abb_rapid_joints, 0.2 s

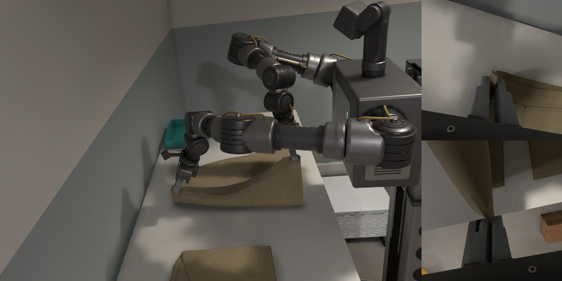R joints 109 10 -94 140 -67 21 41, 274 -79 184, -21 -1 -98, 5 -100 0, 4. L joints 92 -9 -105 54 -63 -13 -22, 692 -42 101, 47 -5 -88, 5 -100 9, 8. Torso joints 707. Base. Camera 365 1159 867, 14 -89 -43, -99 -9 -11
T_ROB_R: MoveAbsJ [109.2,9.5,-93.8,139.7,-67.0,21.2,40.7], vmax, fine, tool0;
T_ROB_R: g_MoveTo 3.7;
T_ROB_L: MoveAbsJ [92.1,-9.5,-105.4,53.8,-63.3,-12.9,-22.3], vmax, fine, tool0;
T_ROB_L: g_MoveTo 7.9;
Set_torso [706.9];
Set_base [0.0,0.0,0.0];

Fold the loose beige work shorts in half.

T_ROB_R: g_MoveTo 0.0;
T_ROB_L: MoveAbsJ [92.1,-9.5,-105.4,53.8,-63.3,-13.0,-22.3], vmax, fine, tool0;
T_ROB_L: g_MoveTo 4.4;
